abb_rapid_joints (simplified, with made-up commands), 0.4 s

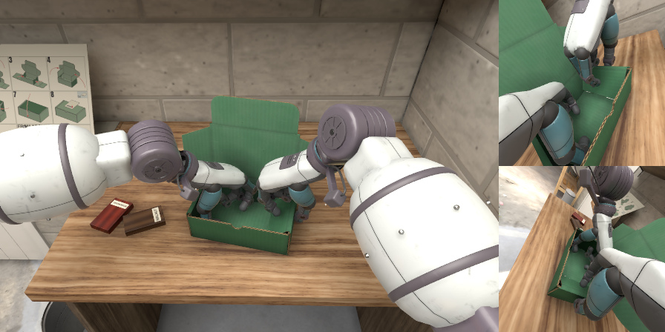R joints 43 30 -35 93 60 -77 -48, 679 -125 879, 12 -12 -99, 21 97 -9, 14, tips 21 34 152, 23 82 153, 9 54 87. L joints 57 33 -68 93 45 -51 26, 679 0 828, -7 -9 -99, -83 55 0, 33, tips 23 -22 139, 23 -96 140, 8 -54 93. Torso joints 554. Base. Camera 236 -166 1379, 73 20 -65, 25 -97 -1
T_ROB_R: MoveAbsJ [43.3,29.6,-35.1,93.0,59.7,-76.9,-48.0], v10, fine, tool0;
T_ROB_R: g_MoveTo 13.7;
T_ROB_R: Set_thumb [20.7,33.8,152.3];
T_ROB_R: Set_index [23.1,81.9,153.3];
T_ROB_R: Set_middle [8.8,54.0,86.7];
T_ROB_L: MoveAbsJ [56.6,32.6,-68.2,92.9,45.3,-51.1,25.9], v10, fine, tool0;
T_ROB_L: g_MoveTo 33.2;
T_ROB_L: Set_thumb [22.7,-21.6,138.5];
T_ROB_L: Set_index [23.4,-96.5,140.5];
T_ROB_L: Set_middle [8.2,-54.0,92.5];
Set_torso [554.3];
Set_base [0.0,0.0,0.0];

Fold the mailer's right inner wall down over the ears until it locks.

T_ROB_R: MoveAbsJ [45.0,28.9,-35.4,89.9,63.2,-78.7,-52.0], v40, fine, tool0;
T_ROB_R: g_MoveTo 0.0;
T_ROB_R: Set_thumb [22.1,43.5,151.2];
T_ROB_R: Set_index [23.7,76.0,152.6];
T_ROB_R: Set_middle [8.8,55.0,85.2];
T_ROB_L: MoveAbsJ [56.2,32.0,-68.5,91.7,44.7,-51.1,26.2], v40, fine, tool0;
T_ROB_L: g_MoveTo 43.7;
T_ROB_L: Set_thumb [27.0,-16.2,141.2];
T_ROB_L: Set_index [20.9,-105.3,143.1];
T_ROB_L: Set_middle [7.8,-53.6,93.2];
Set_torso [552.5];
